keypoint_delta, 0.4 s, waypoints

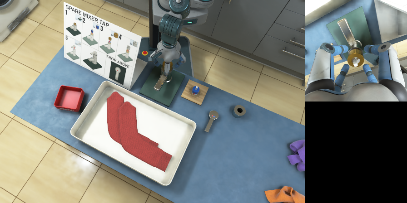R 67 912 574, 0 100 0, 9 0 100, 69, tips 0 -44 158, 44 0 157, 0 44 157, -44 0 157. Base. Camera 1057, 0 92 39, 100 0 0

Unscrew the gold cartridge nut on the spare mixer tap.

R500507500501499504499500496t500503500i497500500m500498500r502500500 B500500500
